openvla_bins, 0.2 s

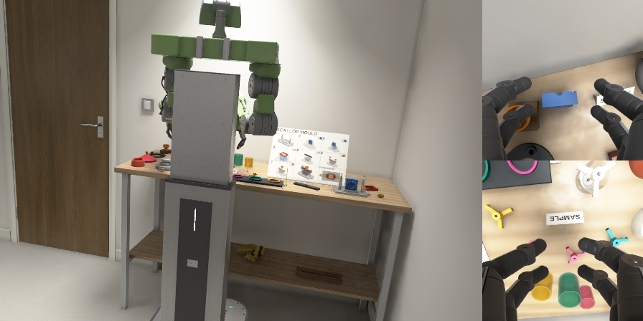R -37 -83 2097, -9 97 24, -96 -15 24, 35, tips 18 -26 146, 18 26 146, -18 26 146, -18 -26 146. L -406 -154 2424, 18 73 66, 89 17 -43, 71, tips 18 44 147, 18 -44 147, -18 -44 147, -18 44 147. Base. Camera 544, 8 -97 -22

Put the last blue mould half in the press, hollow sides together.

128 128 128 128 128 128 71 128 128 128 128 128 128 128 128 128 128 128 128 129 133 137 129 114 125 145 128 128 128 128 128 128 128 128 128 128 128 128 128 128 128
